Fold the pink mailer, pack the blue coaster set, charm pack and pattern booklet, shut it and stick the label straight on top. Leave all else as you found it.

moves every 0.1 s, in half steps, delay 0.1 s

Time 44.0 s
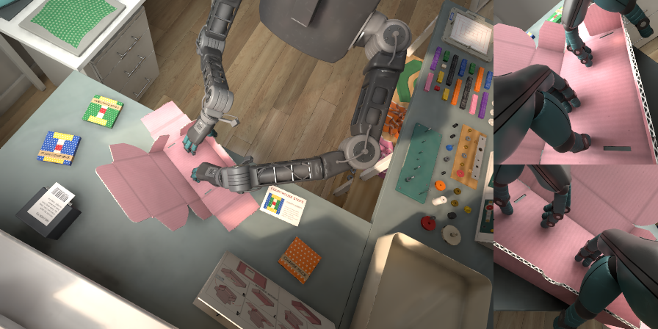C569 R495752361512599509424515437089t515495624i521599625m504599625r488600622e497732458 L500754328500600500590500457044t515483624i521423625m504423625r488423622e607686330

Rt500502501
L511512505497490492500
L512486502497480490500m501500500
L518452487497472490500i500493500
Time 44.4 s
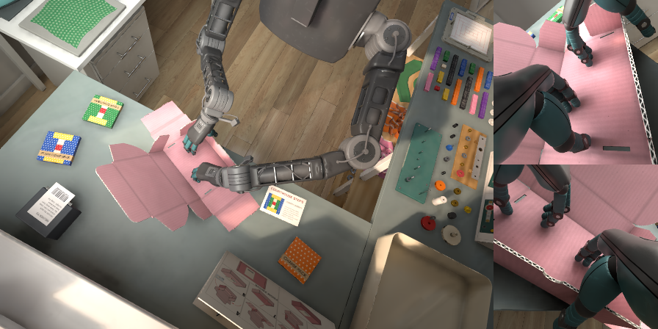C569 R495752361512599509424515437091t515493624i521599625m504599625r488600622e497732458 L501754328501600500591499459045t515483624i521422626m503423625r488423622e607685330

Rt500504501m499500502 L527422462497470492500i500504499e533444475
Rm499499502 L538416440497470494500i500508499e541442476
Rm499499502 L543426431499472494500i500507499
L544442427499472494500i500504500
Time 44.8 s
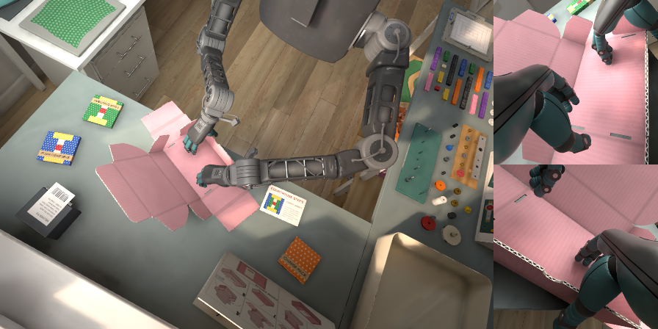C569 R495752361512599509424515437091t515494625i521599625m504600625r488600622e497732458 L506740321507600499598493479046t515483624i521419626m504423625r488423622e614676325

L546456425499472494500
Rt500503500m499499501 L533474447499480496500
L513490480
L502500500
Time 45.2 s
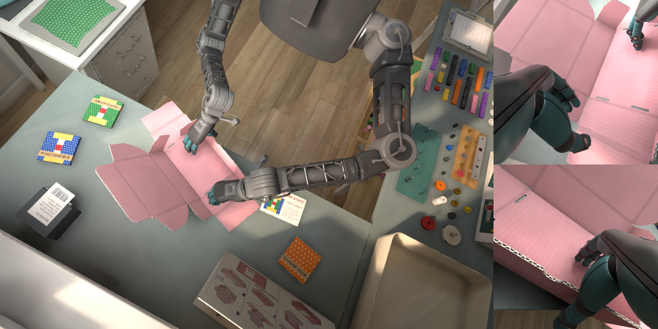C569 R495752361512599508424514437089t515495625i521599625m504600625r488600622e497732458 L515730306510599500599490498044t515483624i521423625m504423625r488423622e621670323

hold
Rt500501500
hold
Rt500500501
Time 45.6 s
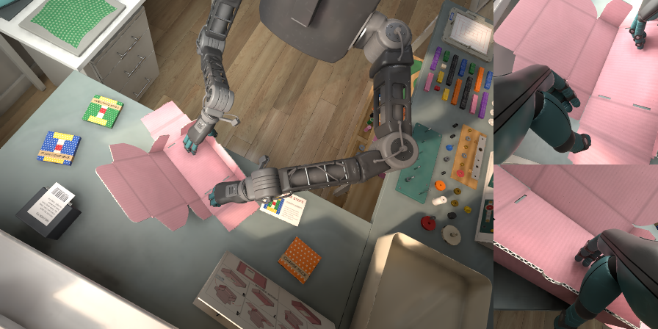C569 R495752361512599508424514437089t515496624i521599625m504600625r488600622e497732458 L515730306511599500599489499044t515483624i521423625m504423625r488423622e622670323

L501504504
hold
Rm499499501
Rt501503500
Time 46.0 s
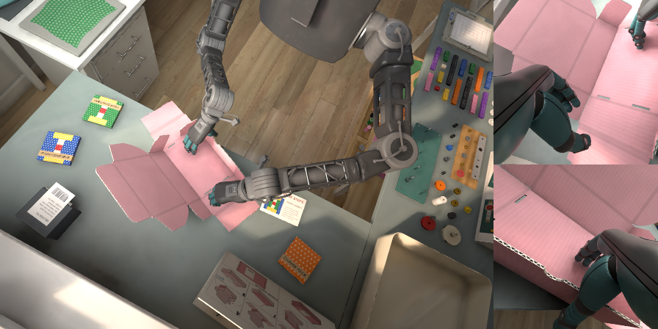C569 R495752361512599508424514437092t515493624i521599625m504600625r488600622e497732458 L515730306511599500599489499044t515483624i521423625m504423625r488423622e622670323

Rt501502501i500498501r500494500
Rt500506501i500496501m500498500 Li500499500
Rt500507502i500495501 Lt500509501i500489499m499495500r500499500
Lt497528499i500475497m499483499r500487499
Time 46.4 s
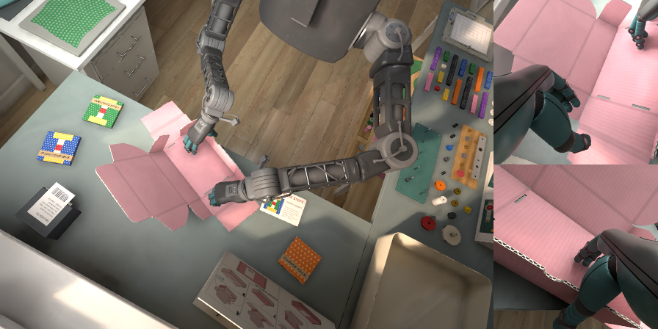C569 R495752361512599508424514437088t515495625i521597626m504600625r488594622e497732458 L515730306511599500599489499045t515483624i521422625m504423625r488423622e622670323

Lt500543490i500459488m500465493r499468495
Lt500540484i500462485m500459487r500458488
Rt500504500i500498500m500497501 Lt500526484m500466485r500463485
Rt500505500i500497500 Lt500511490i500488491m500481489
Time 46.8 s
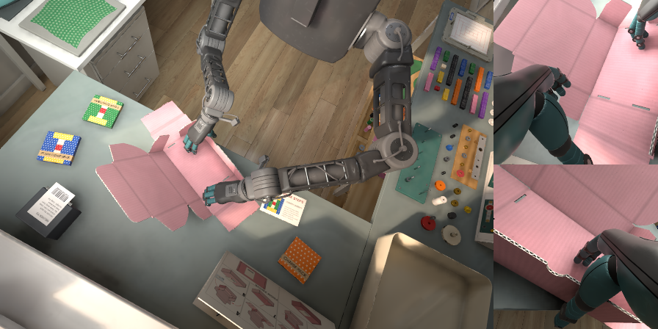C569 R495753361512599508424514437083t515499626i521595626m505600624r488594622e497733458 L515730306511599500599489499096t514529614i521378613m504383616r487385614e622670323

Lt501504495r500490493
Rt500504500i500496500m499496501r500498500
Rt500502500 L502502502500498500500
Rt500499500i500498500r500498500 L509504491508488501500t500501499
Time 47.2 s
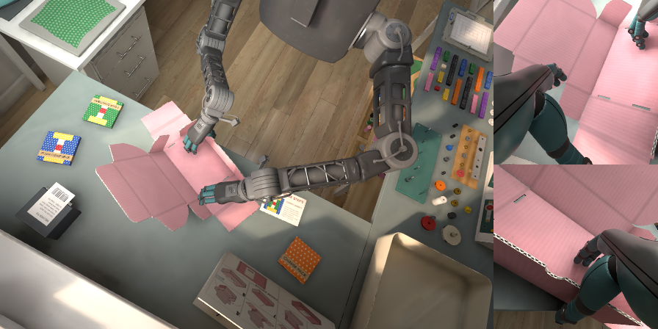C569 R495753361512599508424514437078t516504626i521593626m505599624r488593622e497733458 L515730306511599500599489499096t515536607i521371607m504370608r487370605e622670323

Rt499497499r500498500 L517506477520478501500
Rt499497499i500501500 L520506471525472503500
Rt500497499m500497501 L520506471525470503500
Rt500498500 L518510473525470503500e508504501
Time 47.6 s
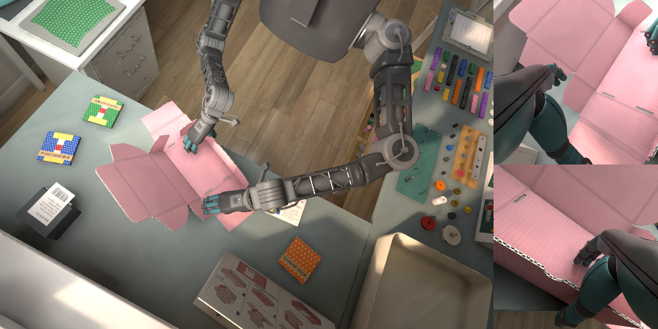C569 R495753361511599508424514437081t515500625i521593626m504599624r488591622e497733458 L518731301508598515598490514096t515536606i521370607m504370608r487369604e623671323

Rt500498500i500501500 L516512471524472501500
Ri500501500 L512514472524472501500
L509518475525470503500
L499524480525470503500
